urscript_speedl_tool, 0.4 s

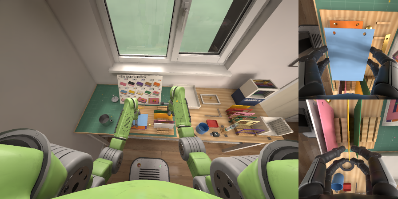R 175 728 386, 0 100 0, 5 0 100, 12, tips 18 -14 146, 18 14 146, -18 14 146, -18 -14 146. L -114 782 349, 0 100 5, 6 -5 100, 102, tips 18 60 147, 18 -58 147, -18 -58 147, -18 59 147. Base. Head 2 55. Camera 885, 0 82 58, 100 0 0

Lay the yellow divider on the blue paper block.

speedl(in_tool([0.001, -0.002, 0.000, 0.00, 0.00, 0.00]), a=5) # right
rq_move(230) # right
set_thumb([0.000, 0.000, 0.000]) # right
set_index([0.000, 0.000, 0.000]) # right
set_middle([0.000, 0.000, 0.000]) # right
set_ring([0.000, 0.000, 0.000]) # right
speedl(in_tool([0.001, -0.005, 0.050, 0.06, 0.00, -0.01]), a=5) # left
rq_move(78) # left
set_thumb([0.000, 0.000, 0.000]) # left
set_index([0.000, 0.000, 0.000]) # left
set_middle([0.000, 0.000, 0.000]) # left
set_ring([0.000, 0.000, 0.000]) # left
set_base([0.000, 0.000, 0.000])
set_head([0.00, 0.00])
